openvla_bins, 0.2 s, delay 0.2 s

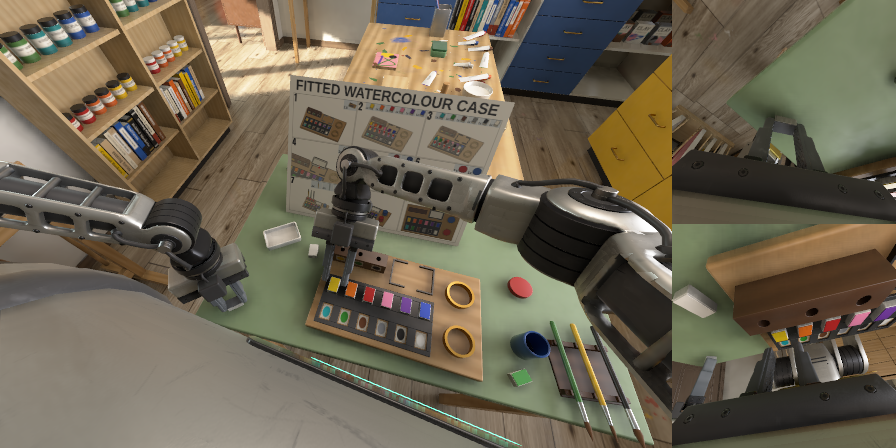R 0 100 477, -19 95 26, 96 24 -16, 27. L -204 150 489, 9 70 70, 89 -37 25, 29. Base. Head 20 56. Camera 509, 0 -56 -83

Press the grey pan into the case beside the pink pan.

161 141 117 143 157 142 70 140 121 119 128 127 126 1 128 128 128 128 128
